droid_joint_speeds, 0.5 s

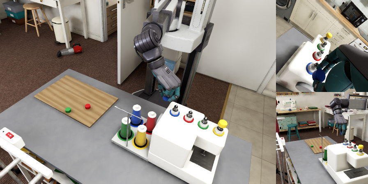R joints -19 95 170 35 -83 -72, 646 323 295, 1 0 -100, -1 100 0, 22, tips 15 28 122, 23 65 123, 6 65 123, -8 29 65, -17 31 56. Torso joints 694. Base. Camera 1201 523 798, -65 -39 -65, -56 82 6

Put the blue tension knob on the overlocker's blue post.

[-0.10, -0.02, 0.039, 0.03, -0.03, -0.10, 0.92, 0.000, 0.000, 0.000, 0.000, 0.000, 0.000, 0.000, 0.000, 0.000, 0.000, 0.000, 0.000, 0.000, 0.000, 0.000, 0.000, 0.000, 0.000, 0.000]
